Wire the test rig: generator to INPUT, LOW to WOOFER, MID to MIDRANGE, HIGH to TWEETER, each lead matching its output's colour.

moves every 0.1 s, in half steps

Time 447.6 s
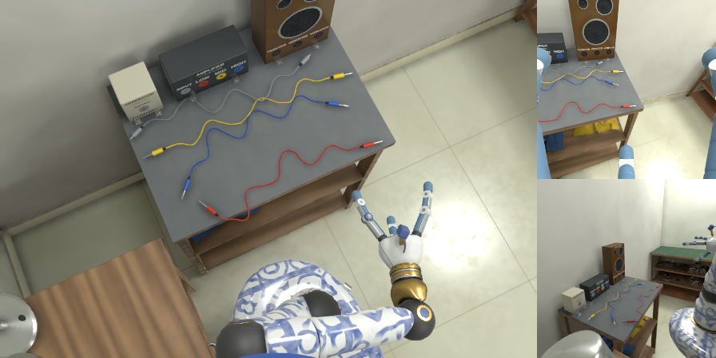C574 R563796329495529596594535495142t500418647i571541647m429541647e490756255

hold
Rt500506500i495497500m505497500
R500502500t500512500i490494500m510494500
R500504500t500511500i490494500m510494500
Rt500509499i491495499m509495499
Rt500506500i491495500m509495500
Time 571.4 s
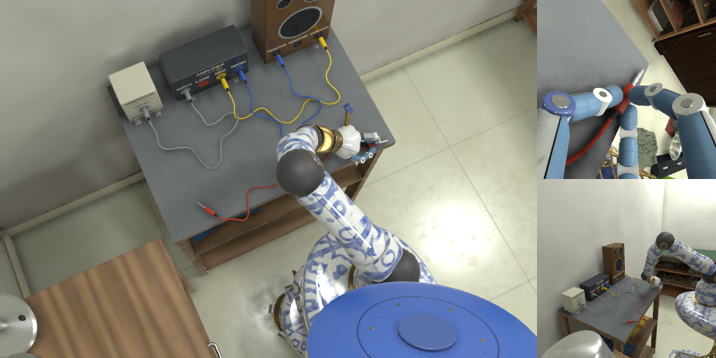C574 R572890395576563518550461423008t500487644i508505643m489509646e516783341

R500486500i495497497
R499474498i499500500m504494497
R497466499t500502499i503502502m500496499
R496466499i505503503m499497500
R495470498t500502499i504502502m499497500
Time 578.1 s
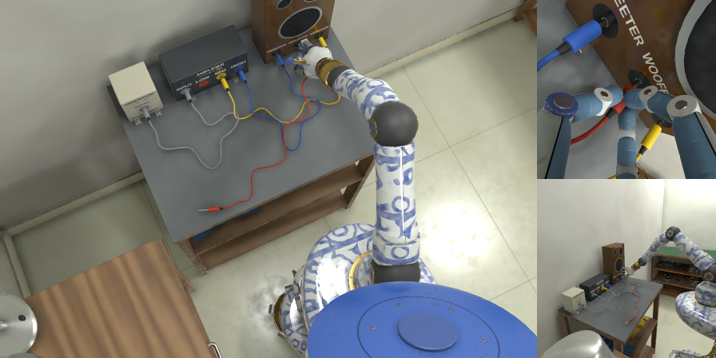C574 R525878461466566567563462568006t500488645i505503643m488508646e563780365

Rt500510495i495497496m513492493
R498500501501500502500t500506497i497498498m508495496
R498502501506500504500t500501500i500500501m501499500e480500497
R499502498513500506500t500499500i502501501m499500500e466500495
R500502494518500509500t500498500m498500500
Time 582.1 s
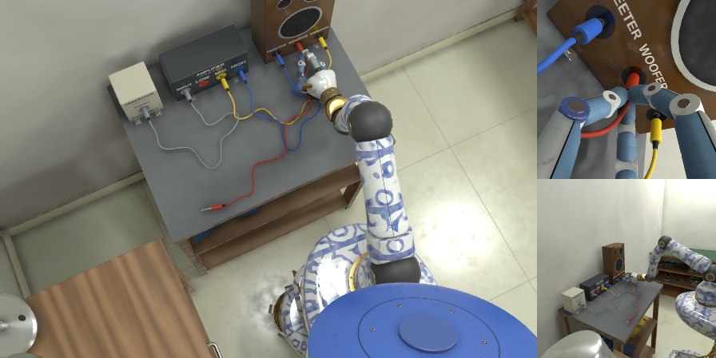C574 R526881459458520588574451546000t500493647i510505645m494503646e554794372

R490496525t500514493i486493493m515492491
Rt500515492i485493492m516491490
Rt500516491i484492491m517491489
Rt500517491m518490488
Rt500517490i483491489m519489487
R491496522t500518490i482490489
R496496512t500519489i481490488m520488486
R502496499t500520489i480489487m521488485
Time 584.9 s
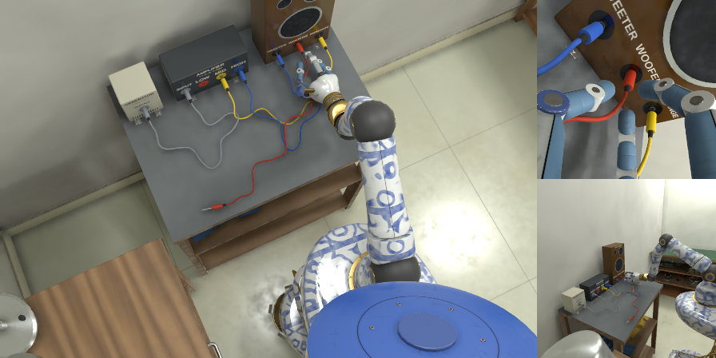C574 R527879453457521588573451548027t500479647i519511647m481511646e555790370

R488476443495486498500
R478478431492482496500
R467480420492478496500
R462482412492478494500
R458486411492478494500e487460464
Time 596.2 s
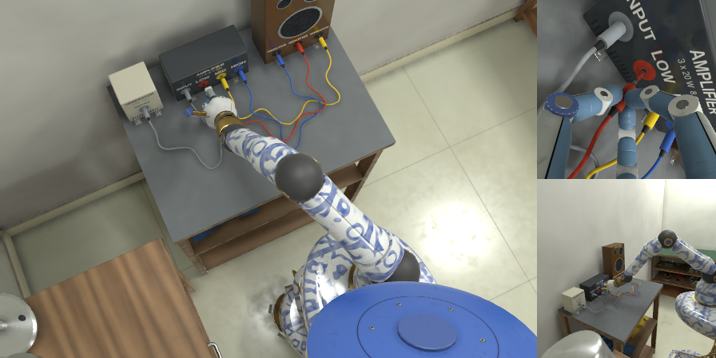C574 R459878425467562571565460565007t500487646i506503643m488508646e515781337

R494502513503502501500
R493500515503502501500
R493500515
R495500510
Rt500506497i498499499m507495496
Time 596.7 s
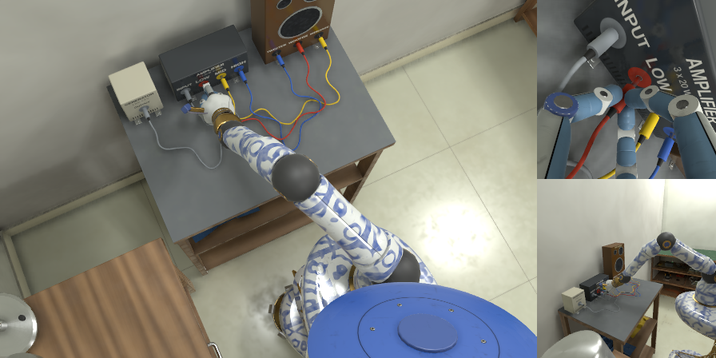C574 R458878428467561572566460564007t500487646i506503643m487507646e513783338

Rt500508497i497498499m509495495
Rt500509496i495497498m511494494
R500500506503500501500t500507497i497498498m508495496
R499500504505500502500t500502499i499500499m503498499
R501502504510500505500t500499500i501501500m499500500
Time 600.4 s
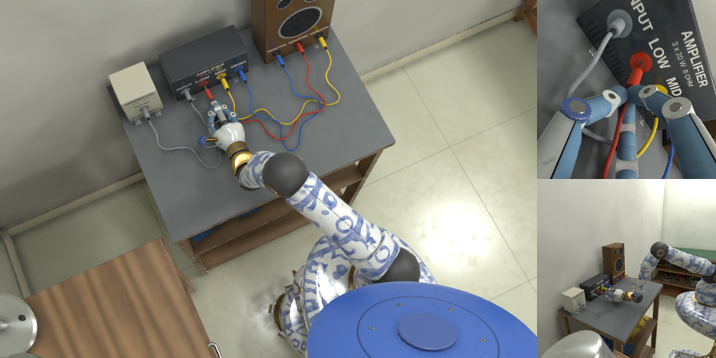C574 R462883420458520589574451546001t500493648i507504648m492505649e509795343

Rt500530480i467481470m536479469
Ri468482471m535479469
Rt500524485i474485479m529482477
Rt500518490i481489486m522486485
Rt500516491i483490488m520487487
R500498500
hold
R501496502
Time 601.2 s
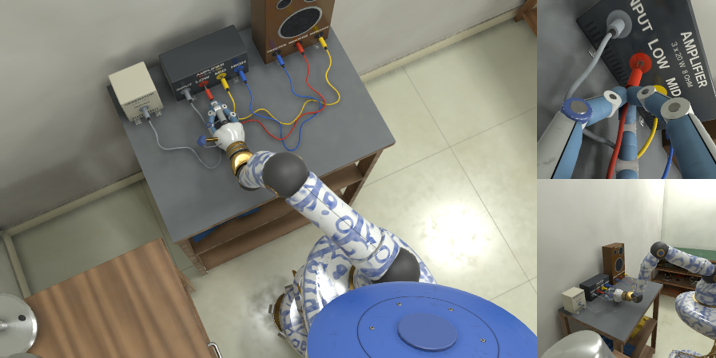C574 R462883420458520589574451546000t500494648i506503648m492505649e509795343

R499492503
R499490503i482490487m521487486
R498490501t500518490
R499494503t500519489i480488485m523485484
R498498507i479488485m524485483
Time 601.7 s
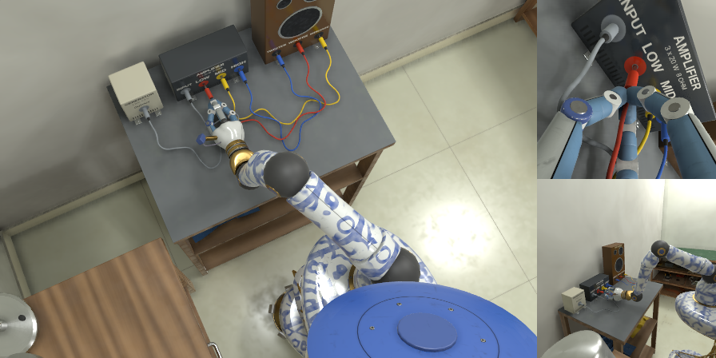C574 R462881420458520589574451546000t500494648i506503648m492506648e509794343

R496500512t500520488i478488484
R494500513t500522486i476486481m527483479
R493498515t500525484i473485478m530481476
R490498520t500527483i471483475m532480473
R493500522t500529480i468482471m535479469
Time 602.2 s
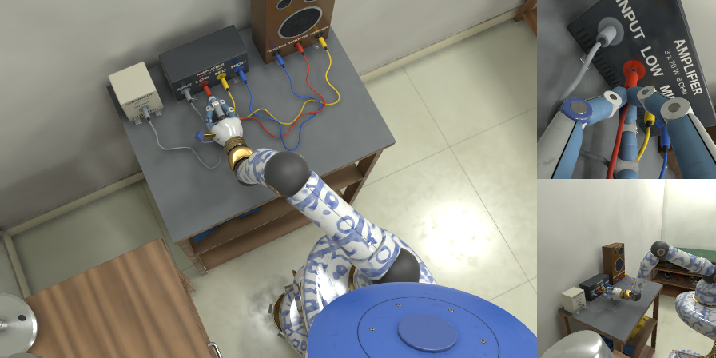C574 R460881423458520588574451546000t500494648i506503647m493506648e510794344

R493500522t500526483i471483475m532480473
R490500525t500522486i475485480m528482479
R489500529t500518489i480488485m523485484
R486500533t500514493i485491490m518488489
R488502532t500510495i490494494m512491493
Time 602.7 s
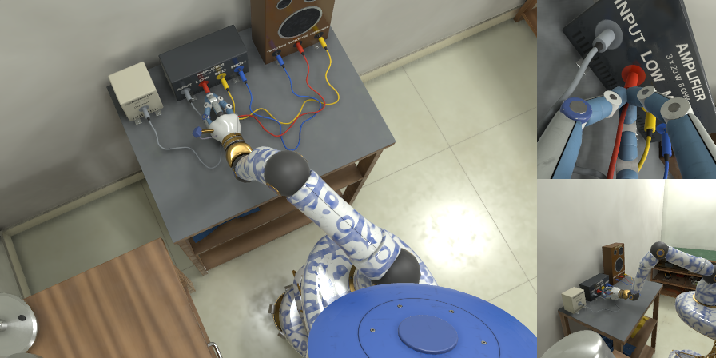C574 R459881425458520588574451546000t500494648i506503647m493506648e510796345

R491500529t500510496i491495495m512492494
R490500531
R490500531
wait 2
R489500536
R488500538
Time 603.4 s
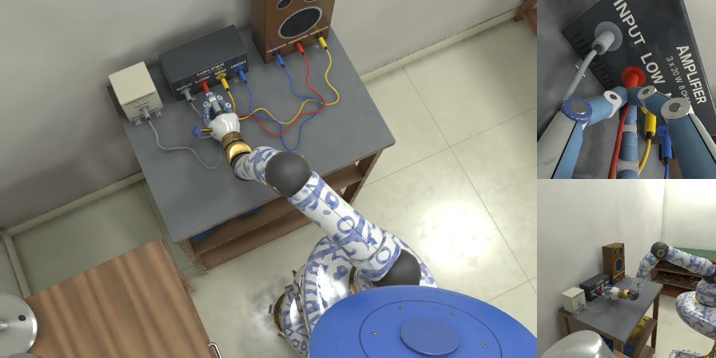C574 R459881426458521588574451547000t500494648i506504647m492506648e510796345

hold
hold
R494500525t500511495i489494494m514490493
R499500515t500512494i488493493m515490492
R501502510t500510496i491495495m512491494
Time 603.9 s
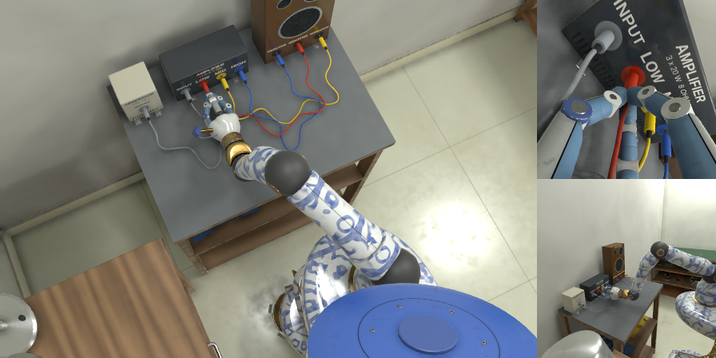C574 R459880425458520588574451546000t500494648i506503647m492506648e510795345

R502500506
R503500508t500510495
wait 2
Rt500510495m512492493
Rt500505496i495498496m507495495
R501500508t500495498i503502498m498500497
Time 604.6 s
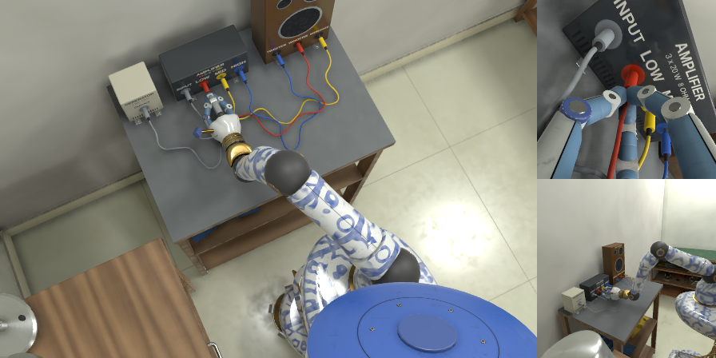C574 R459881425458520588574451546000t500493648i507503647m492505648e510795345

Rt500489498i509506499m492503498
Rt500489499i510507500m491505499
Ri509507501
Ri504503500
Ri501501500
hold
R501500497t500499501
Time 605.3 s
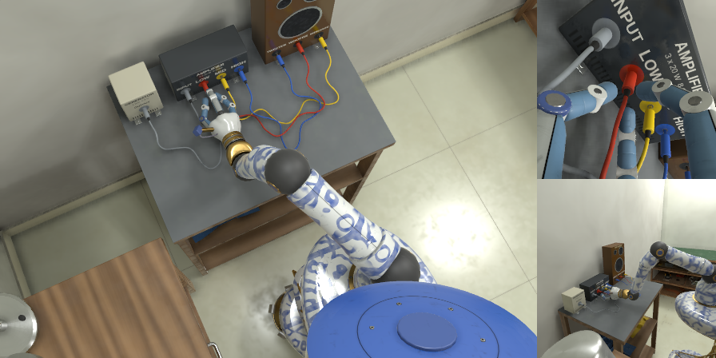C574 R459881426458520589574451546022t500481646i517510646m484510646e510795345

R501500496m499500501
R501500496
R502500495
Rt500501500
hold
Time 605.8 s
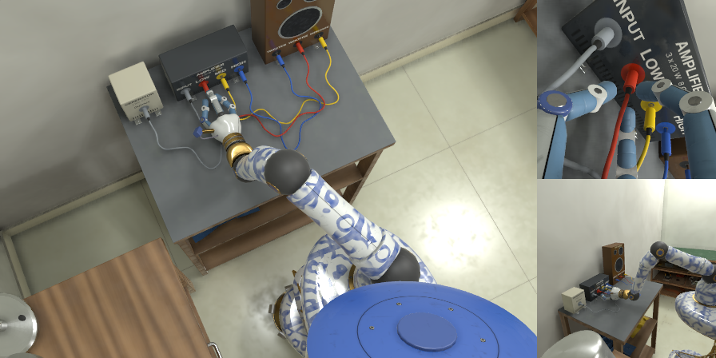C574 R460881425458520588574451546022t500481647i517510646m484510647e510795345

hold
Rt500506500i497498501m505497500
R502500499
Rt500506499i496498500m505497499
R500500500t500506499i495497499m505497499
Rt500505500i495497500m505497500
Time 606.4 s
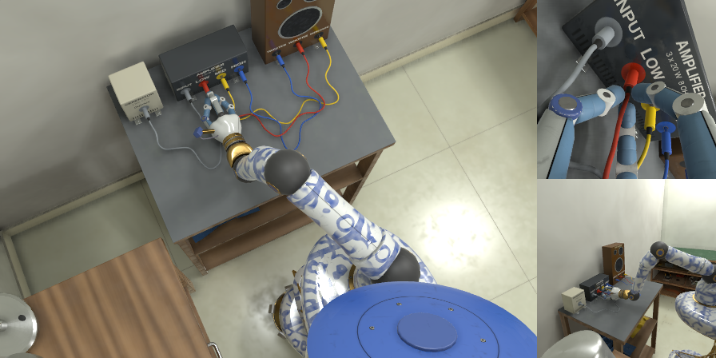C574 R460881425458520589574451546007t500490646i512507647m490506647e510795345

Rt500504500i496498500
Rt500505500i496498500m504497500
Rt500505500i495497500m505497500
R499498503t500506499m506496499
R498496505t500501499i494496499m505497499
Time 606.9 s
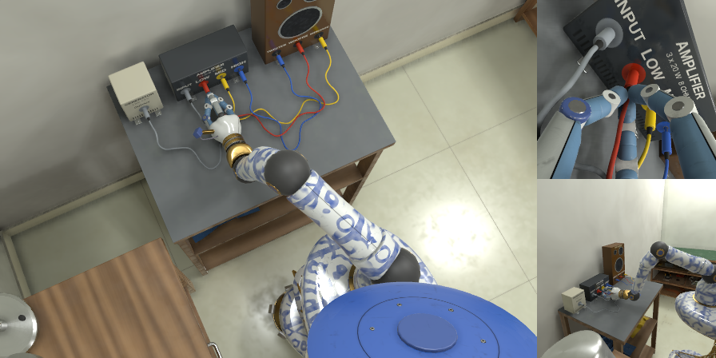C574 R460881425458520588574451546002t500493648i509505649m493504649e510795345

R496498508t500504498i495497498m505497498
R496498512t500514492i483491489m517490489
R493500517t500524486i473485479m527485478
R491500522t500530480i466481470m534481469
R490498525t500526484i470483476m530483475
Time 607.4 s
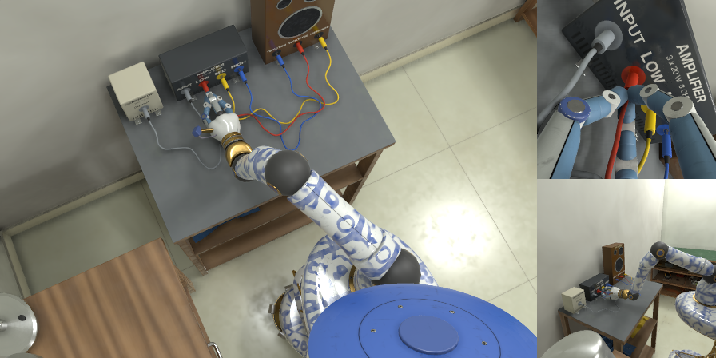C574 R459881426458520588574451546000t500493647i508504648m493504648e510796345

R489498529t500521488i475486482m526485481
R488498532t500517491i480489487m521488486
R487498534t500513494i485491491m516491491
Rt500509496i490494494m511494494
Rt500510496i489493494m512493494
Rt500511495i487493493m513492492
Rt500511495i486492493m515492492
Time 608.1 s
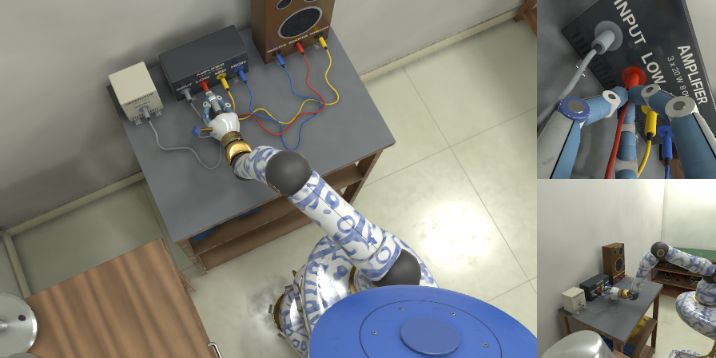C574 R459881426458521588574451547001t500494647i508505647m493504648e510796345

Rt500512494i485491492m516491491
Rt500513494i484491491m517491490
R490498527t500514493i483490490m518490489
R498498513i482489490m519489489
R503498503t500515492i481489488m520489487
R506498498t500512494i486492492m515492491
R505498496t500509496i490494495m511494494
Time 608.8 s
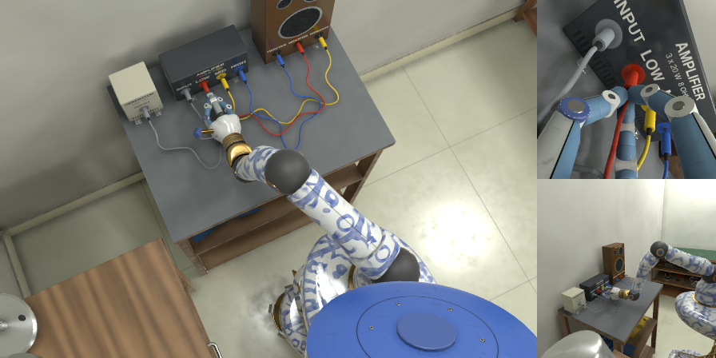C574 R460881425458520588574451546001t500493648i509505648m493503648e510795345

Rt500510496i488493494m513494493
Rt500511495i487493493m514493492
Rt500512494i486492492m515492491
Rt500513493i485491491m516491490
Rt500511494i486492492m514492491
Rt500502497i495497496m505498495
Rt500490498i505503498m494504497
Rt500486499i510506499m489507499
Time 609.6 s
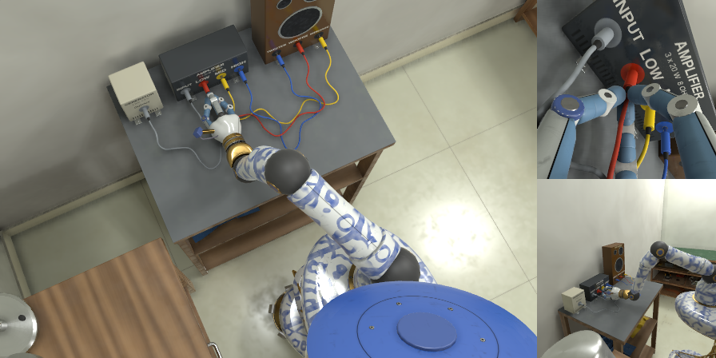C574 R460881425458520589574451546007t500488646i510506646m491505646e510795345

Rt500486500i511507500m488508500
R500500500i507504501
Rm494504500
hold
R504492492m496502500
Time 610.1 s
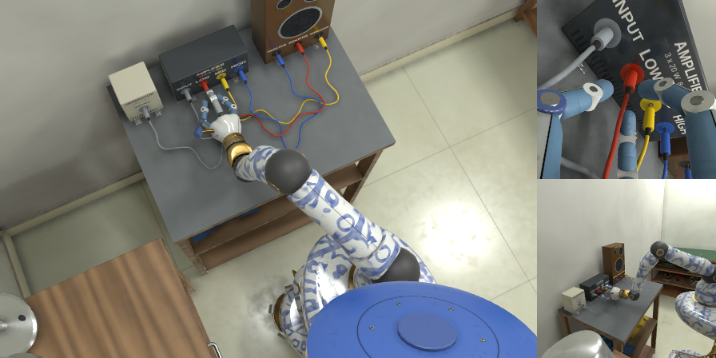C574 R460880425458520589574451546029t500477647i519511647m481512646e510795345

R512480481m497501501
R527466475m498500501
R548454485t500501500m500499501
R556470508t500502500m502498500
R550510533m503498500
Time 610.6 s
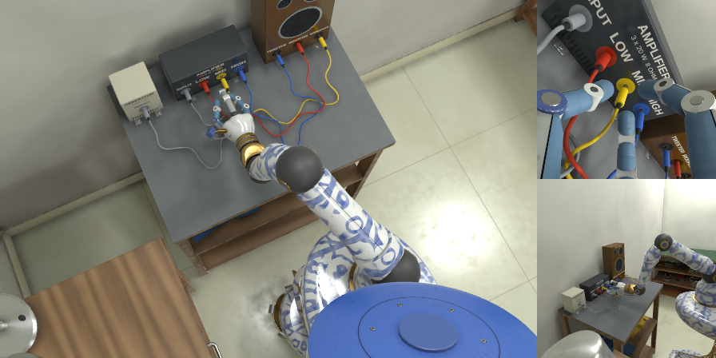C574 R470873423458520588574451546029t500478647i519511647m480511647e515786343

R533540539e497536529
R516546526
R506534511
R501516504
hold
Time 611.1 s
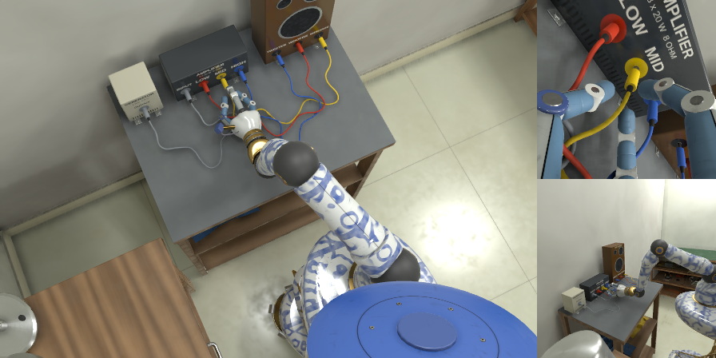C574 R473882428458520589574451546027t500478647i519511647m482510647e514793349

hold
R497498499t500502500i498499500m503499500
Rt500505500i495497500m505497500
R498498501t500505500m505497500
Rt500505500i495497500m505497500
Rt500505500i495497500m505497500
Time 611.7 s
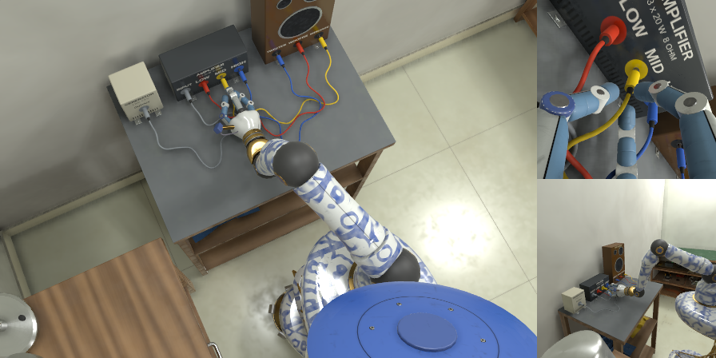C574 R473881428458520589574451546016t500484647i514508647m487508647e514793348

Rt500505500i495497500m505497500
Rt500505500i495497499m505497499
Rt500505500i495497499m506497499
R500498500t500505500i495497500m505497500
Rt500505500i495497500m505497500
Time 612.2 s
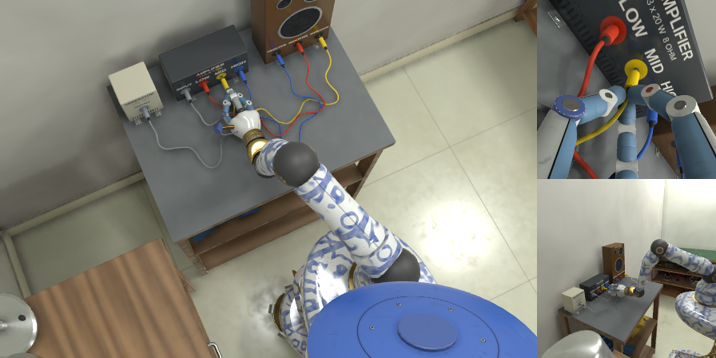C574 R473881428458520589574451546003t500491647i509505647m493504648e514793348

R499496503t500506499i494497499m502499499
R498496505i492496499
R497496510t500507496i491495495m509495495
R496498514t500513493i484491490m516490490
R494498519t500510495i489494493m512493494
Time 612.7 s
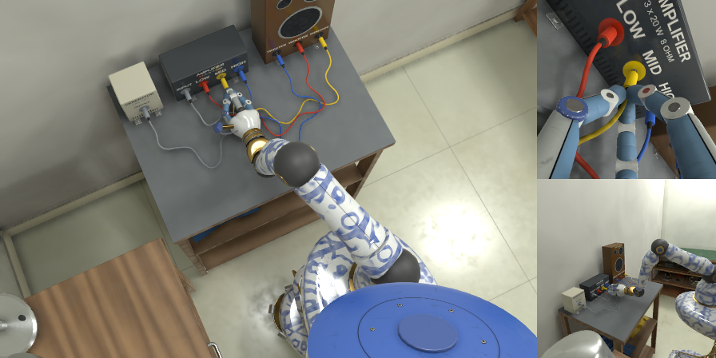C574 R473881429458520588574451546001t500491648i507504649m493504648e514793348

R491500522
R490500525
R489500527
R490500525
R488500526
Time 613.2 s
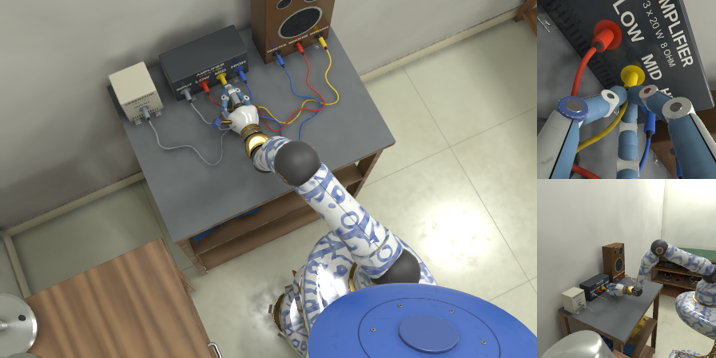C574 R472881432458520588574451546000t500492647i507505648m495505648e515794349

R487500530
R485498531
hold
Rt500509496i488492493m511491493
R487500530t500510496i487492493m512490493
Rt500511495i486491492m513490492
R489498527t500512495i484490491m514489491
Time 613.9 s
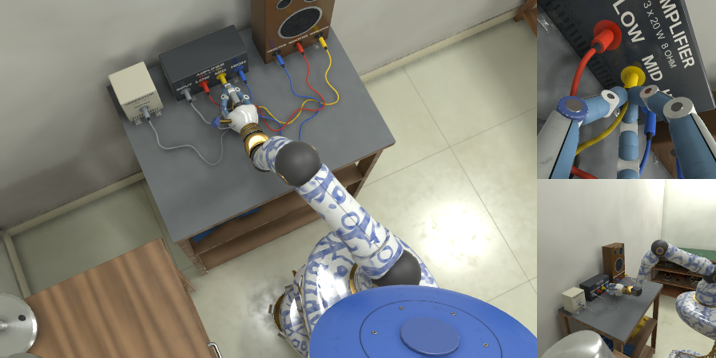C574 R471881432458521588574451547000t500492647i507505648m495506648e515794350

R495498515t500513494i483490490m515488490
R500498500i482489489m516488489
R504500494t500510495i486491492m512490492
R506500492t500508496i489493494m509492494
R504498494
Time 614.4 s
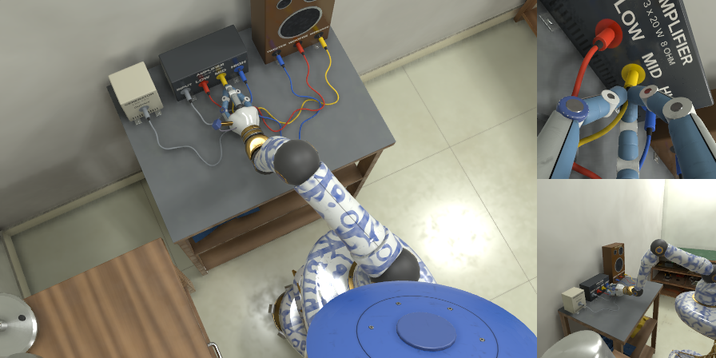C574 R472881431458520589574451546000t500492647i507505648m495505648e515793349

Rt500510496i487492493m510492494
Rt500511495i486491492m511491492
R503500497t500512494i485491491m512490491
Rm513490491
Rt500506496i491494493m506494494
Rt500495498i502501497m495500497
Rt500487499i510505498m487505499
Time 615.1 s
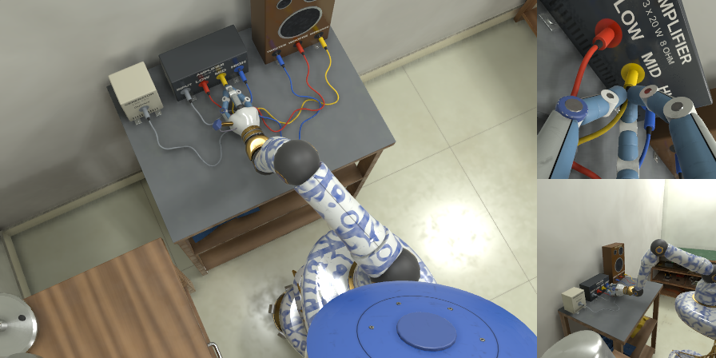C574 R472881431458520589574451546002t500490647i508505647m494505647e515793349

Rt500487499i512507499m486506499
Rt500490500
Ri504502500m493504500
R500500500
R502498499i500500501m497501501
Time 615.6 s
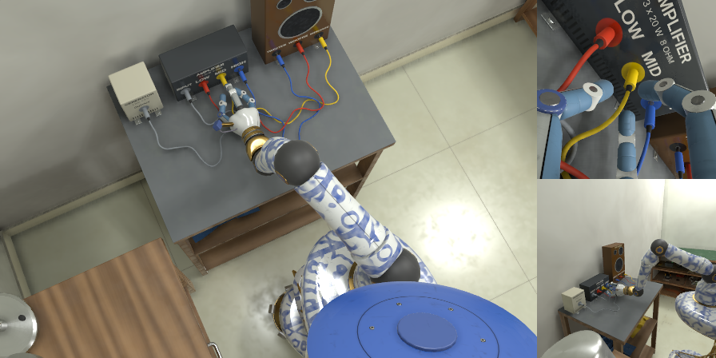C574 R472881430458520589574451546029t500477646i518511646m480512646e515793349

R506492494t500501501
R517482488t500501500
R532476489m500499500
R550472497t500501500m501499500
R567474510m502499500
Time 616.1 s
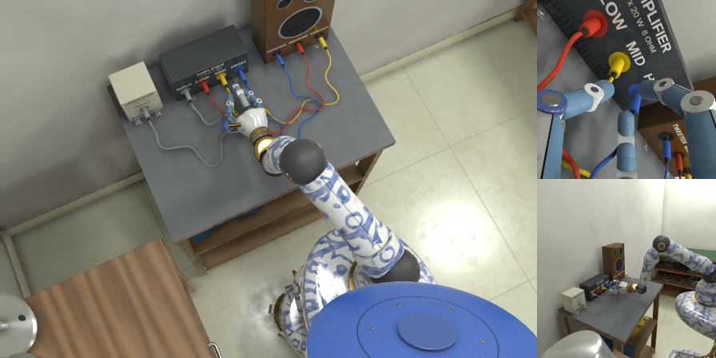C574 R479876428458520589574451546029t500478647i519511647m479512647e518787348

R582478522m502499500
R590482534
R597486540m501500500e544488527
R599492545m501500500e542496530
R596496549e546502533
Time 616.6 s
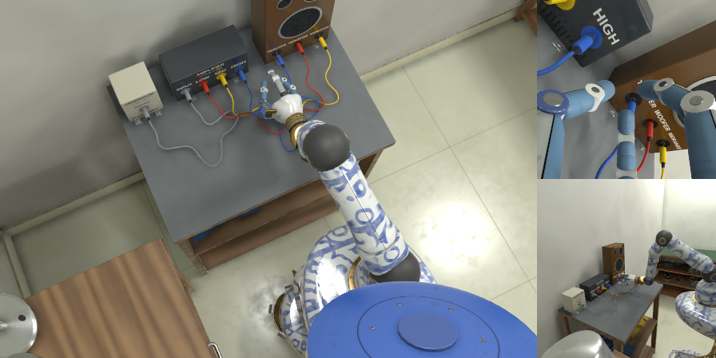C574 R504871437458520589574451546027t500478647i519511647m481511647e530783355

R595500551e549508536
R595504553e549514538
R593508554e548520538
R591514553e548526538
R581518550e542530536
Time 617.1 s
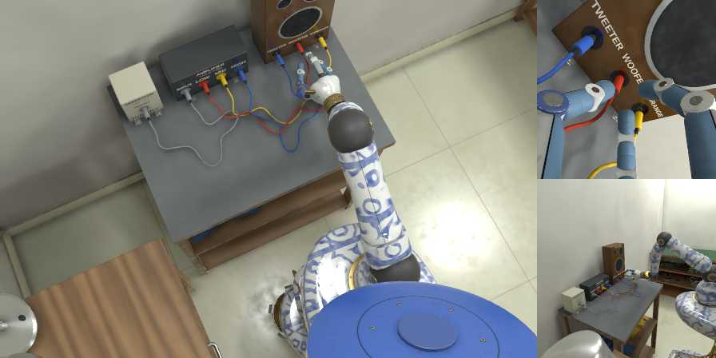C574 R530873452458520589574451546027t500478647i519511647m481511647e544787365

R569520544e537532532
R554524534e528532526
R541526526
R526524518
R512524511
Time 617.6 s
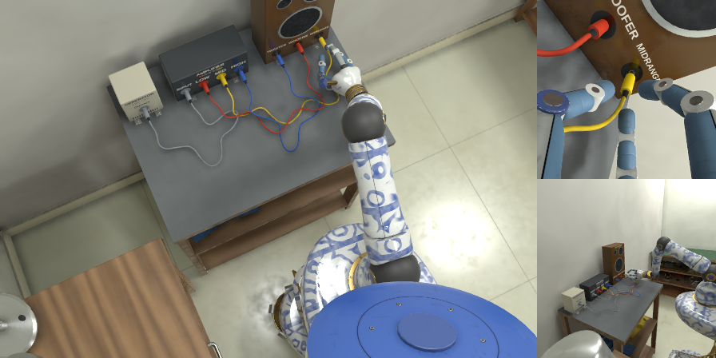C574 R544880461458520589574451546026t500478647i519511647m482510646e551796372

R503514503
hold
hold
R499498503t500503500i497498500m502499500
R498498505t500506500i495497500m504497500
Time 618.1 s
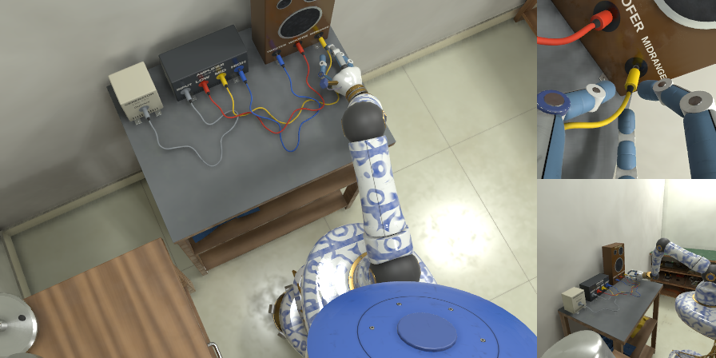C574 R544881462458520589574451546024t500480647i517510647m483510647e552798373

R497498503i495497500
R498498501t500506500i495497500m504497500
Rt500506500i495497500m505498500
Rt500506500i495497500m505498500
Rt500506500i494497500m505498500
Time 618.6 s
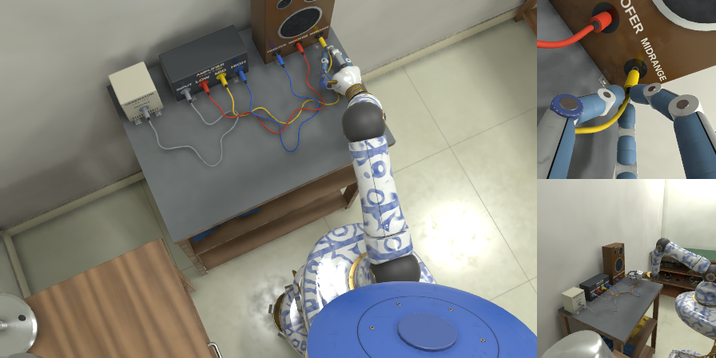C574 R544881462458520589574451546007t500490647i510506647m489506647e551798373

Rt500506500i494497500m505497500
R500498500t500506500i494496499m505497500
Rt500507499i498498498m505497499
R499498503t500502499i498498498m506496499
R498496505t500504498i496496498m503497499
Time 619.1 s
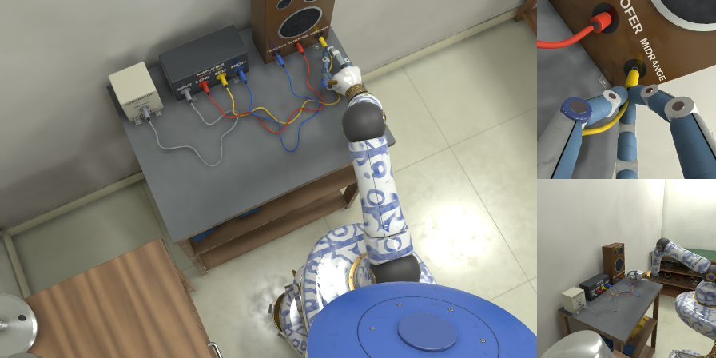C574 R544881462458520589574451546002t500492649i509505648m492505648e551797373

R496496508t500511494i487492493m511493493
R494498513t500512494m512493492
R491500518t500510495i489493494m510494494
R488500521
R487498524
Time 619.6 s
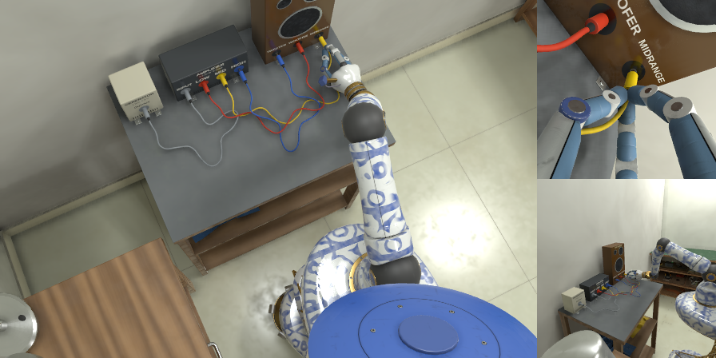C574 R543881463458520589574451546001t500493648i508505648m492505648e552798373

R485498529
R484500533
R486500533
R489498527
R485500531t500511495i488493493m511494493
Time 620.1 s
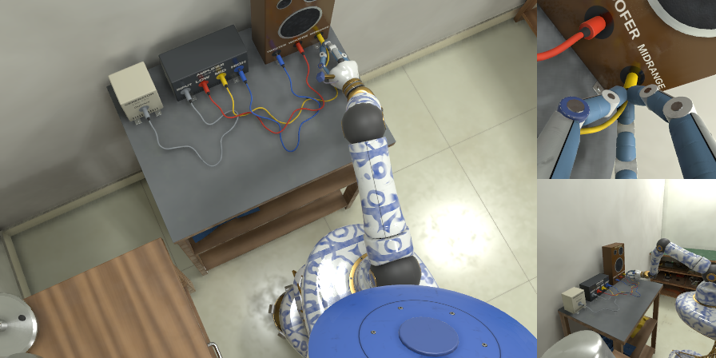C574 R542880466458520589574451546001t500492648i507504647m492504648e551799373

Rt500512495i487492493m512494493
Rt500513494i486492492m514493492
Rt500515493i485492492m515493492
Rt500516492i485492492m516494492
Rt500517491i484491491m517493490
R494500513t500518491i483491490m518492490
R500500500t500519490i482490489m519492489
